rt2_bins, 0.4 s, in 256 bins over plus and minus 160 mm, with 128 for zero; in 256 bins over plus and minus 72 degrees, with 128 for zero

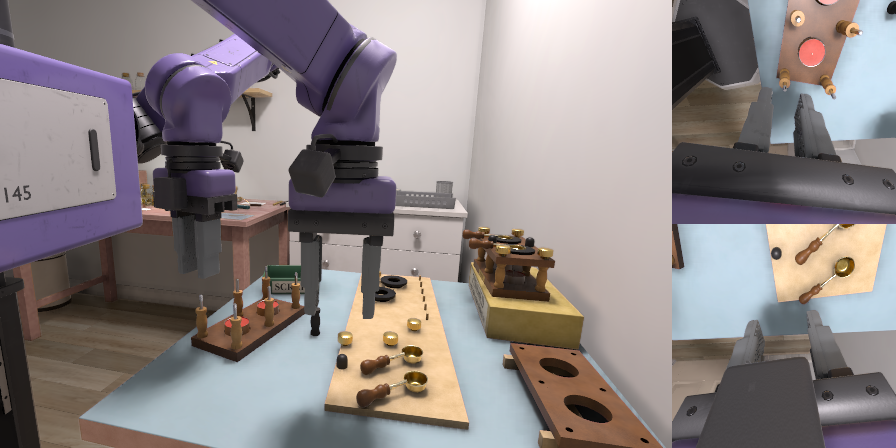R 496 -88 116, 0 0 -100, 100 0 0, 45. L 304 6 113, 0 0 -100, 93 -38 0, 25. Base. Camera 522 -430 263, -9 98 -20, 100 10 2

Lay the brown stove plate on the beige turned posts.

0 128 128 128 128 128 128 132 128 128 129 128 128 128 187 128 128 128
